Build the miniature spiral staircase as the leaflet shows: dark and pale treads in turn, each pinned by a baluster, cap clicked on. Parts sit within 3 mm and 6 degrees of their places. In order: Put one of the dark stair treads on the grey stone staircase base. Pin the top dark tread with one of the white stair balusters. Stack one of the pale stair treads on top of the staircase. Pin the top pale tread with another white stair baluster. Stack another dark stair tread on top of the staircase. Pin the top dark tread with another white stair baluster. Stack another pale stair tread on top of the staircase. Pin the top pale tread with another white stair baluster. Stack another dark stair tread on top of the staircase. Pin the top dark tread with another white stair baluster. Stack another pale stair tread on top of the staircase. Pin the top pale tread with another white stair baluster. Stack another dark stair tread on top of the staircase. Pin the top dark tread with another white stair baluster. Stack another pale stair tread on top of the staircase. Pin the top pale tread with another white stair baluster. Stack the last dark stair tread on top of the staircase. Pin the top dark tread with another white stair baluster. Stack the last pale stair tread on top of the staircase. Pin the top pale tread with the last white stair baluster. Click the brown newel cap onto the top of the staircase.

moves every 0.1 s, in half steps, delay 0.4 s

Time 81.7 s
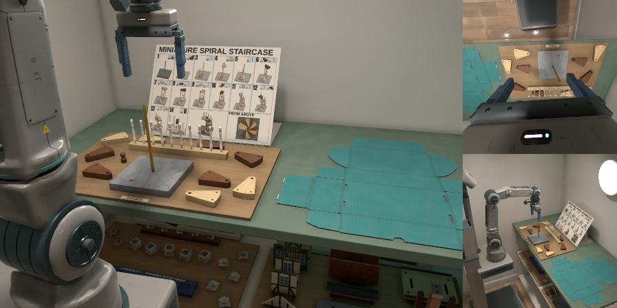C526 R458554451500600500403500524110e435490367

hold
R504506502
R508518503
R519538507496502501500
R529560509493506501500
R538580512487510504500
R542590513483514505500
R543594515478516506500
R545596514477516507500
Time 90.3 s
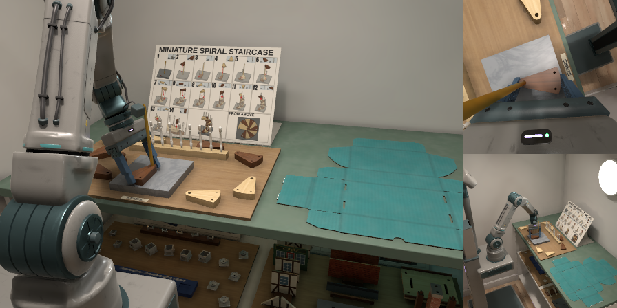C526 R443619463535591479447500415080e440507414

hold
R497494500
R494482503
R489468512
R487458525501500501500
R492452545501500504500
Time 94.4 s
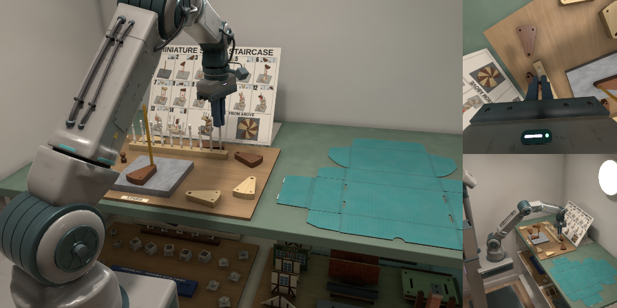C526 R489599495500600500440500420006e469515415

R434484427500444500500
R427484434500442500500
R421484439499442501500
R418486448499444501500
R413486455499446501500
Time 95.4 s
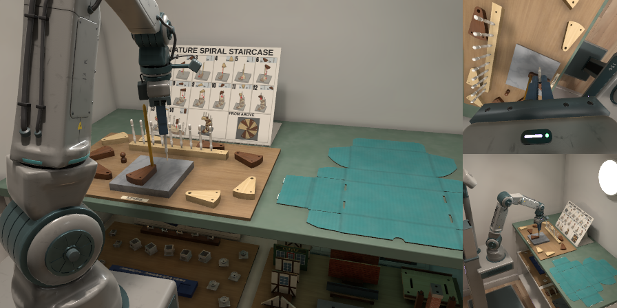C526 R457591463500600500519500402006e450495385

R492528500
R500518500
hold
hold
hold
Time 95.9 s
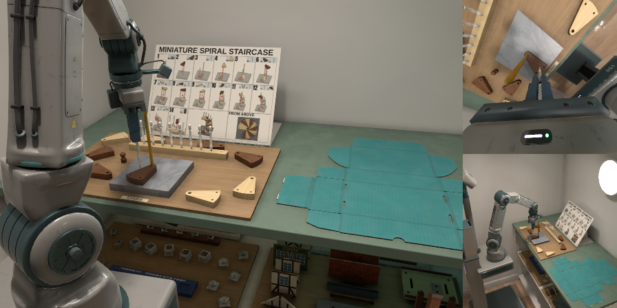C526 R441594459500600500540500408006e445493382

R493500501
R484500501501500499500
R477500502
R473502503501500499500
R474504502
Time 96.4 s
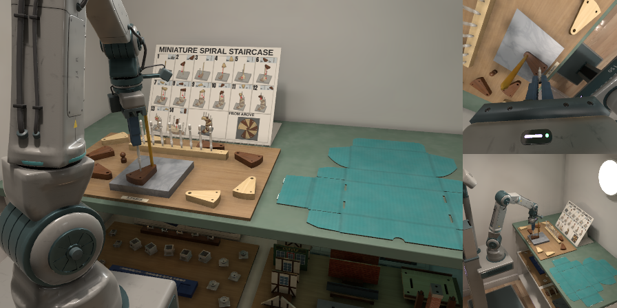C526 R441595459500600500540500408006e446493383

R479506500
R489506499
R496508501
R500510500
R500510500
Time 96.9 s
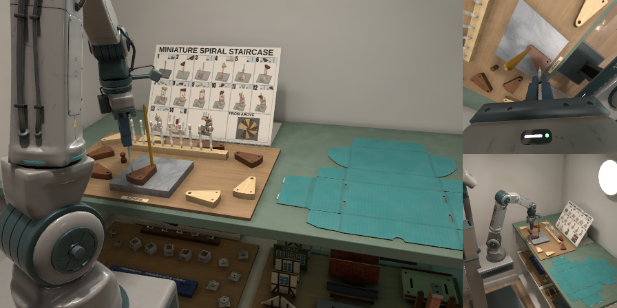C526 R435596459501600501540500408006e445494384

R500506500
R500504500
hold
R501502499
hold
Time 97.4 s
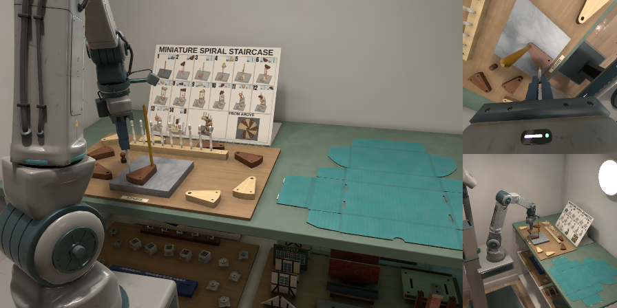C526 R434598459501600501540500408006e445494385

hold
R500506500
R500512500
R500516500
R500514500e511504509
R500512500e511504506
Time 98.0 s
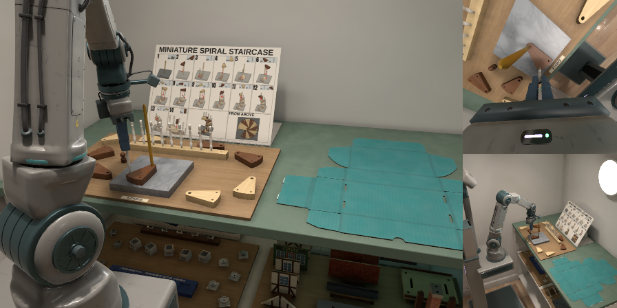C526 R434599459501600501540500408006e445494385

R500510500
R500508500
hold
R500502500
hold
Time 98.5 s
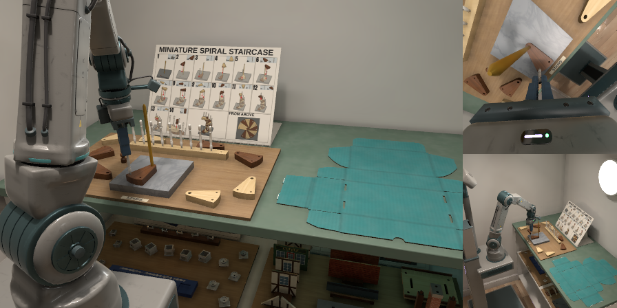C526 R434602459501600501540500408006e447495387

hold
hold
R500500500501500499517
hold
R500500500500500500500
hold
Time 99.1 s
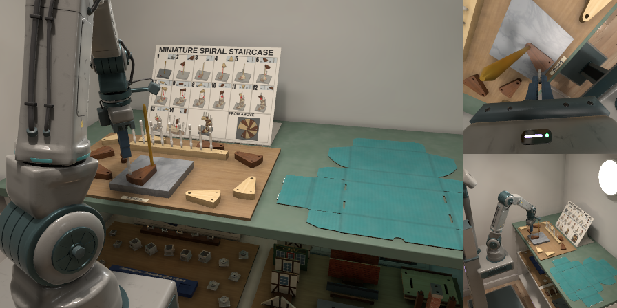C526 R434603459501600501540500408006e448495388

R500494500
R500482500
R506468497
R512460492
R531460483500504497500
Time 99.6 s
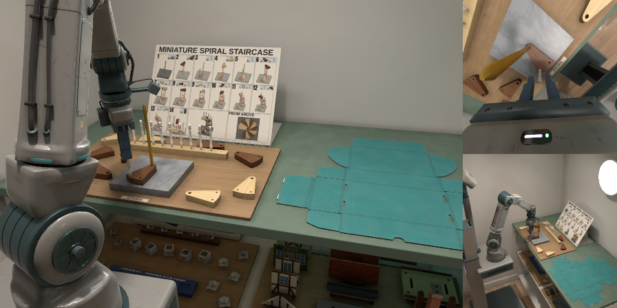C526 R434603459501600501540500408023e448495388

R558468472503512494500
R583480463503520492500
R598490462504528486500
R604504468504532483500
R606514474504536480500
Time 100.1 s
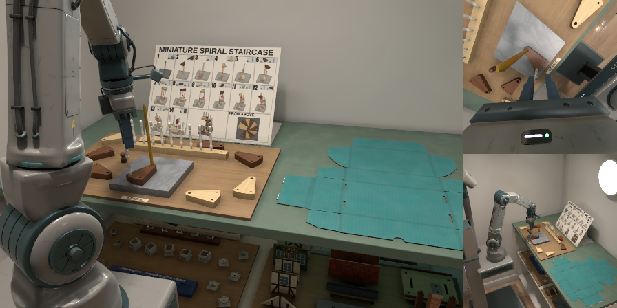C526 R439595457503600501538500408023e444493382

R607522481502536479525
R607528487501536480500
R604536493500536482540
R603540498498536480527
R599546505497536479533
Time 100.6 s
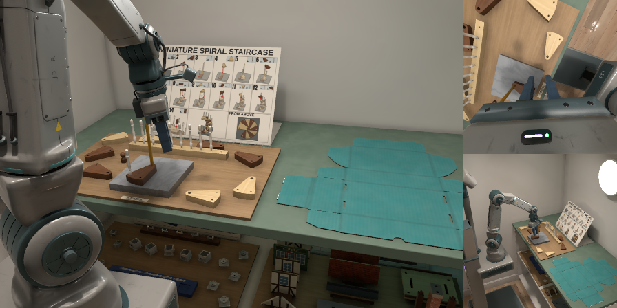C526 R464595448516599502512500401023e440491374

R596550511497534479500
R588554514497530481500e566536564
R580552517496522487500
R563544519498514491500
R540532515
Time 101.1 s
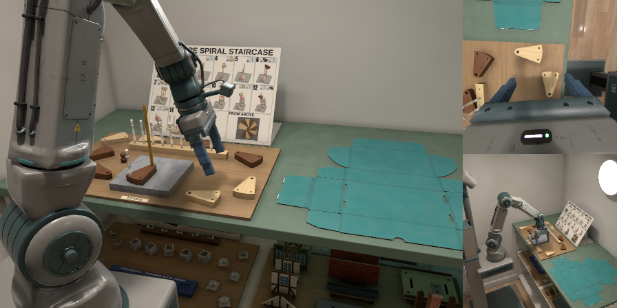C526 R491605447532594493480500402101e452495383

R519518509500502497503
hold
R503502503
hold
R500500500
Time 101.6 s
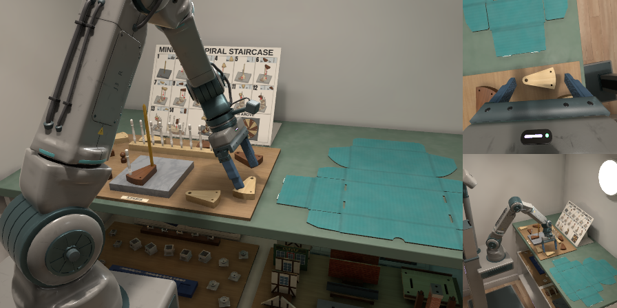C526 R507616451538591486466500406101e466503396

hold
hold
hold
R500512500
R497524500
R499534501
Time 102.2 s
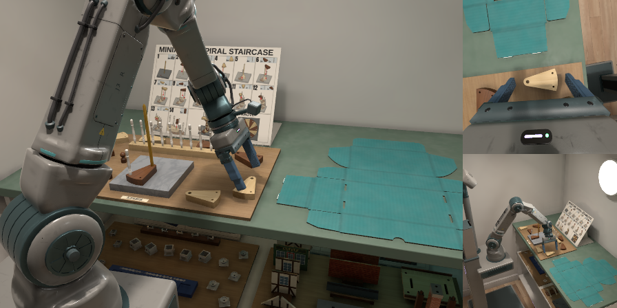C526 R507616451539591486466500406104e466504397

R500534500
R500526500
R500514500
hold
hold
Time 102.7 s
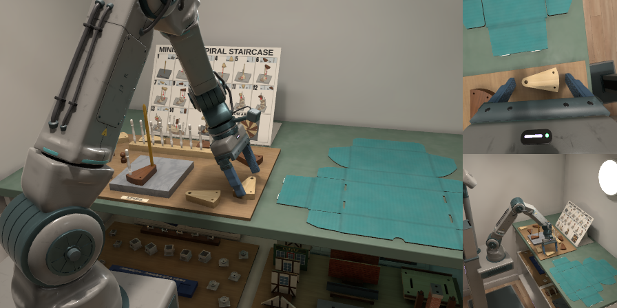C526 R507620451539591486466500406104e468505400

R500500500500500500460
R500500500500500500460
R500500500500500500460
R500500500500500500460
R500498500500500500490
R500486500500500500490
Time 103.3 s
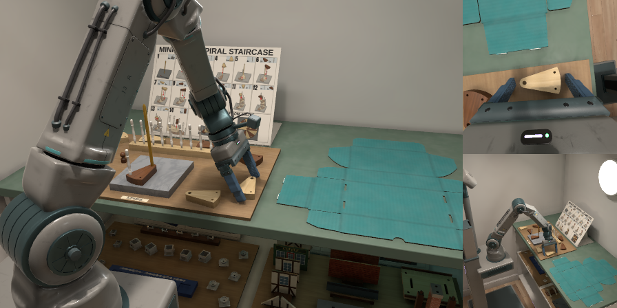C526 R507624451539591486466500406104e469507402

R494472500501500501490
R476450503501498501500
R454434509500494500500
R433424515499488499500
R421422517500486500500
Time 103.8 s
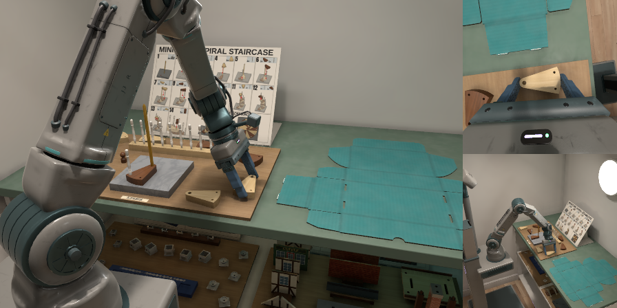C526 R507623451539591486466500406080e469507401

R416420517500484500500
R413422517499482501500
R411422518499482501500
R414422518500482500500
R414422518500482500500
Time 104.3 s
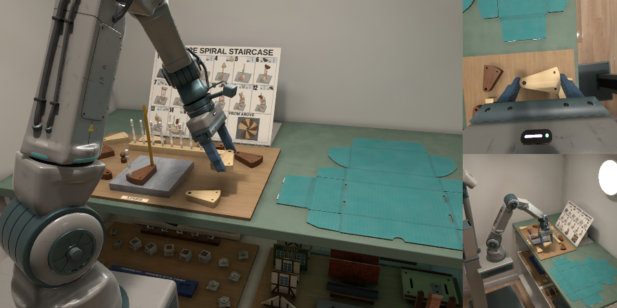C526 R492604454540591490474501404080e458499393

R414424518500484500500
R420428519499486501500
R427434515499490501500
R447450510500494500500
R467468505
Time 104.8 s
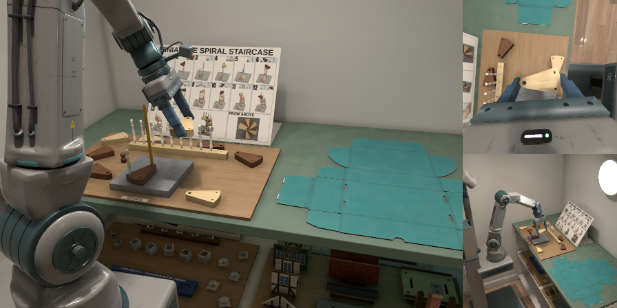C526 R470584459541591496490500401080e445493383

R484486503
hold
R501500501
hold
hold
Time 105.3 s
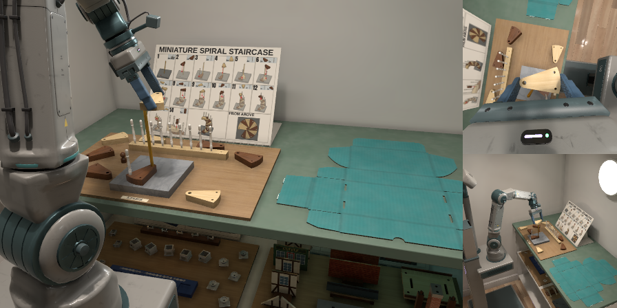C526 R455571462541591499496500400080e439492380

hold
R492500500
R479502500
R467502500
R463504501
R470510500
R480514499
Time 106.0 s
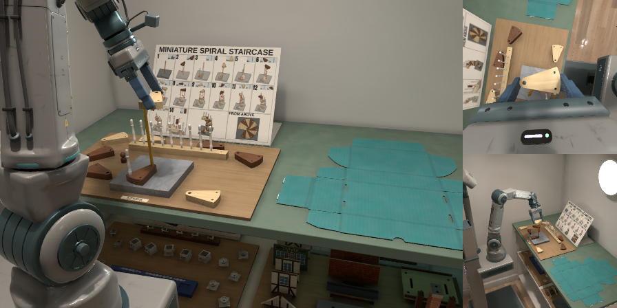C526 R455571462541591498496500400080e439492380

R492516500
R497516500
R500518500
R500524500
R501540499
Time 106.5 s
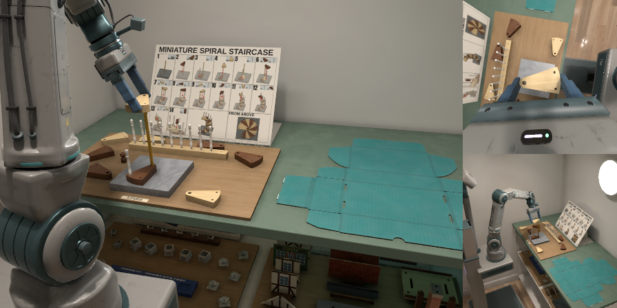C526 R448572462541591499496500400080e439492381

R501556499
R501572499
R500578500e522514539
R501582499e525516545
R501582499
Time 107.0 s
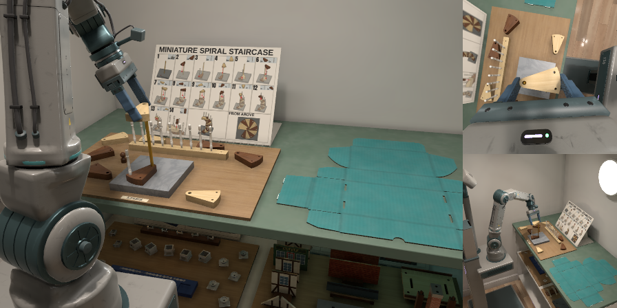C526 R447579462541591499496500400080e440493384

R500582497
R500580497
R500566497
R500550497
R500530497
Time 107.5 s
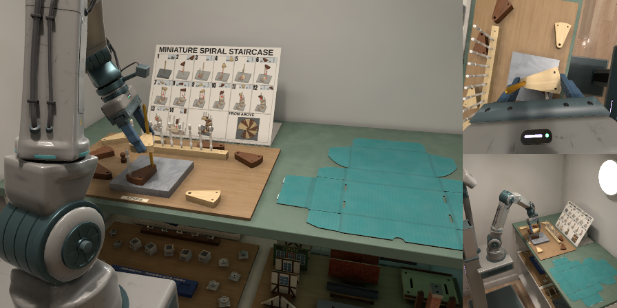C526 R447599462541591499496500400080e445497394

R500516497
hold
hold
R501502499499500501513
hold
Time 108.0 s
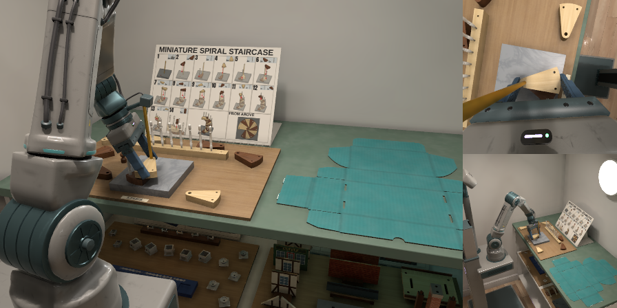C526 R447614463541591499496500400080e447501404

R501502499500500500500
hold
R496490498
R492478500
R481458503500502500500
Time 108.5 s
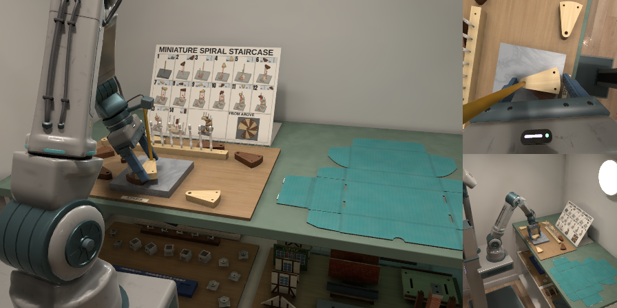C526 R447615462540591498496500400093e447502404

R473438509501504501500
R465420521500510506500
R464412538501518510500
R471418564502528514500
R486432583502534517500
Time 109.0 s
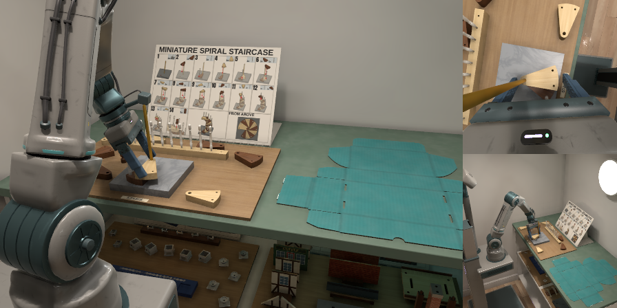C526 R445611462541591498496500400093e446500402

R507450594503538519494
R528468599505538517500
R552486593508538517473e541548563
R572502583508538517500e550548552
R589514565510538518477
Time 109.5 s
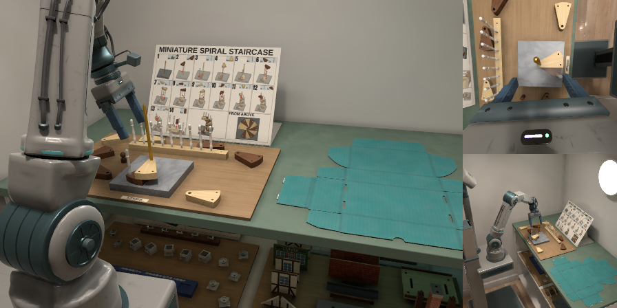C526 R438590475531595493478501403093e445500402

R598522549512538516500
R603530531512538513482
R607536514512536513500
R600540501511528512500
R590540492508518506500
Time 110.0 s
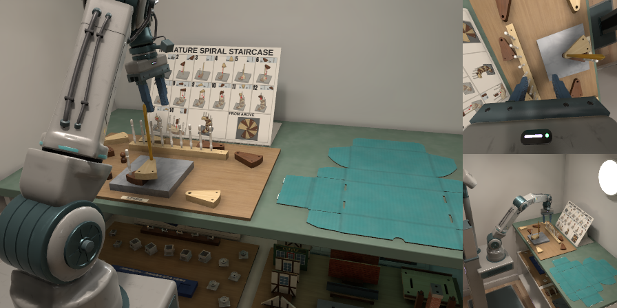C526 R450586495514599491449500414050e456512416

R564542491506510503500
R534542493
R513540496
R503532500
R499522499
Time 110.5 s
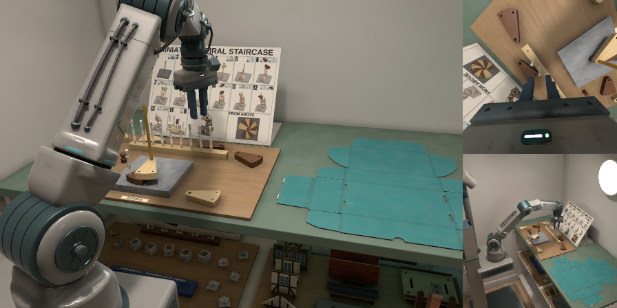C526 R478596499501600499425500433023e469516416

R499512499
hold
hold
hold
R500498500500500500483
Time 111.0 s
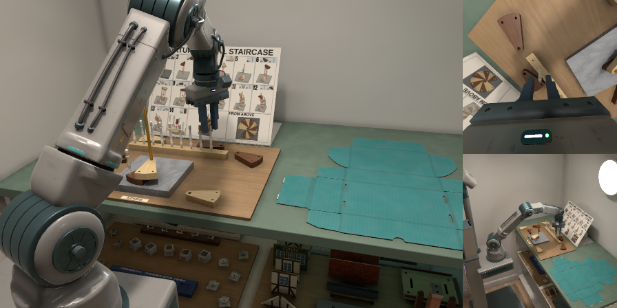C526 R482605498500600500424500435023e472518416

hold
hold
hold
R500494500
R500484500500500500497
R499474499
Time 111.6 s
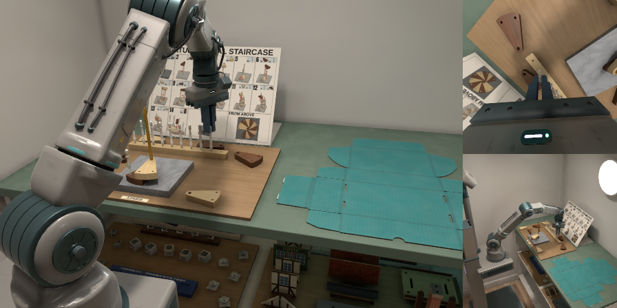C526 R482605498500600500424500435006e472519416

R500466494
R496464474500504500506
R489464446499510501500
R476468419500518500500
R464470406500528500500
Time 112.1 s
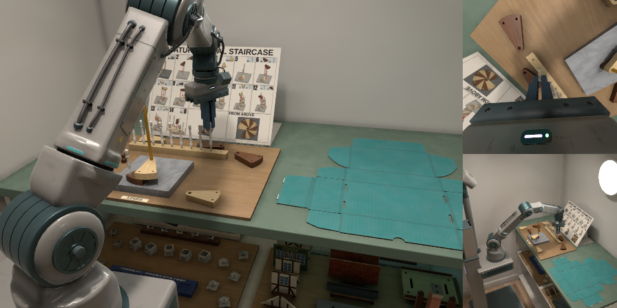C526 R482602498500600500424500435006e471518416

R450472403499534501500
R440472406499536501500
R428474414499536501500
R418474421499538501500
R411476432499536501500
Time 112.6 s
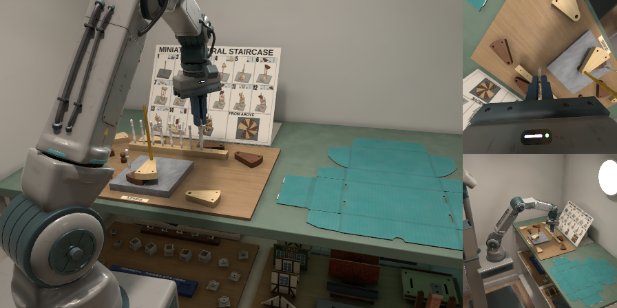C526 R476593481500600501415501447006e465506402

R407478441499530501500
R417488456499522501500
R438504473499512501500
R462518488499506501500
R483528496
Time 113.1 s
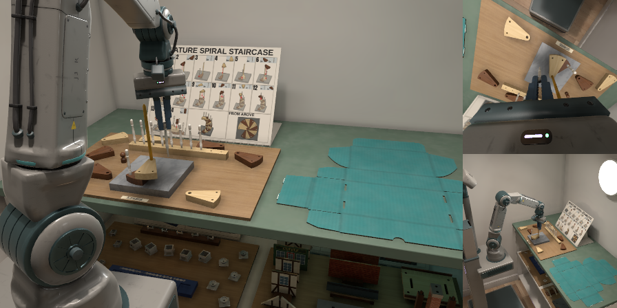C526 R456587461500600501403500477006e447494383

R494524500500500500500
hold
hold
hold
R493502501497500500500
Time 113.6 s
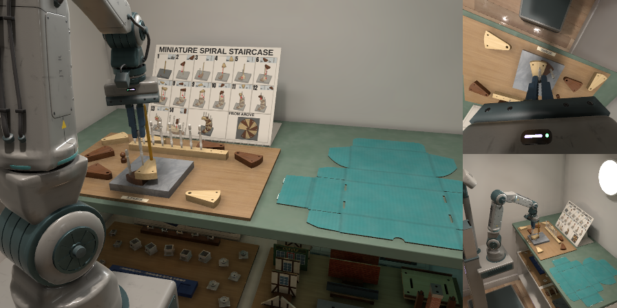C526 R444590456500600500401500486006e441492378

R484504501496500501500
R484508501
R494510500
R500510500
R500510500
R500508500
